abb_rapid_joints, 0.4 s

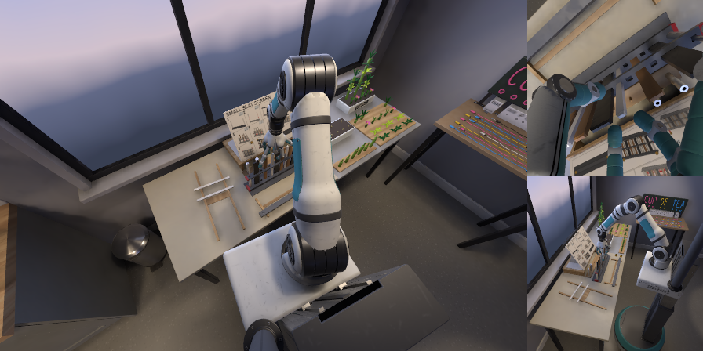R joints 17 42 100 -1 40 -27, 576 -157 241, -4 0 -100, 98 18 -4, 46, tips 0 -31 146, 113 -36 129, 18 25 147, -18 25 147, -113 -37 129. Torso joints 861. Base. Camera 8 157 1015, 50 -22 -83, -41 -91 0
MoveAbsJ [16.8,41.8,99.7,-0.6,40.5,-26.6], vmax, fine, tool0;
g_MoveTo 45.8;
Set_thumb [0.0,-30.8,146.4];
Set_index [112.5,-36.4,129.2];
Set_middle [18.0,25.0,146.5];
Set_ring [-18.4,25.0,146.8];
Set_little [-113.2,-36.6,128.9];
Set_torso [861.5];
Set_base [0.0,0.0,0.0];

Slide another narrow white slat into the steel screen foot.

MoveAbsJ [16.9,38.7,100.2,-0.6,43.1,-26.2], vmax, fine, tool0;
g_MoveTo 46.3;
Set_thumb [0.0,-30.1,146.9];
Set_index [112.0,-36.1,129.5];
Set_middle [17.6,24.8,147.0];
Set_ring [-18.1,25.4,146.8];
Set_little [-113.3,-36.2,128.8];
Set_base [0.2,0.1,0.0];
